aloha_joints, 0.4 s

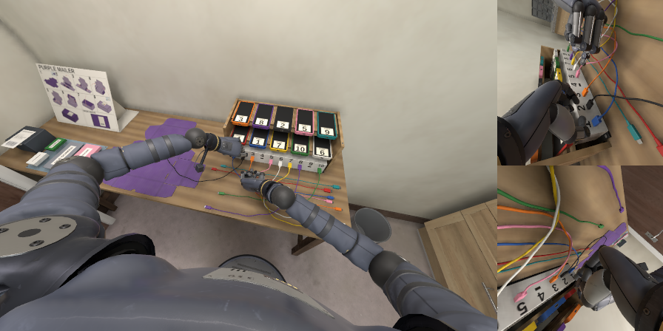R joints 27 19 -67 101 12 -35 -87, 493 96 84, 93 31 -20, -37 76 -53, 0, tips 21 44 80, 17 47 124, 6 43 74, -10 41 66, -22 38 59. L joints 45 52 -67 96 -99 32 110, 567 183 83, 54 -1 -84, -3 100 -4, 15, tips 17 -26 106, 17 -68 108, 7 -43 74, -10 -40 66, -22 -39 59. Torso joints 766. Base. Head 14 55. Camera 120 17 666, 56 14 -82, 24 -97 0
[0.786, 0.912, -1.164, 1.672, -1.723, 0.553, 1.918, 0.16, 0.017, -0.026, 0.106, 0.017, -0.068, 0.108, 0.007, -0.043, 0.074, -0.010, -0.040, 0.066, -0.022, -0.039, 0.059, 0.470, 0.338, -1.173, 1.771, 0.211, -0.618, -1.518, 0.00, 0.021, 0.044, 0.080, 0.017, 0.047, 0.124, 0.006, 0.043, 0.074, -0.010, 0.041, 0.066, -0.022, 0.038, 0.059, 0.766, 0.000, 0.000, 0.000, 0.241, 0.960]

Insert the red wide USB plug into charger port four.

[0.786, 0.911, -1.164, 1.672, -1.723, 0.553, 1.918, 0.16, 0.017, -0.025, 0.106, 0.017, -0.069, 0.108, 0.007, -0.044, 0.074, -0.010, -0.040, 0.066, -0.021, -0.039, 0.058, 0.470, 0.338, -1.173, 1.771, 0.211, -0.618, -1.519, 0.51, 0.016, -0.001, 0.124, 0.015, 0.101, 0.125, 0.006, 0.043, 0.075, -0.010, 0.041, 0.066, -0.022, 0.038, 0.059, 0.766, 0.000, 0.000, 0.000, 0.243, 0.959]
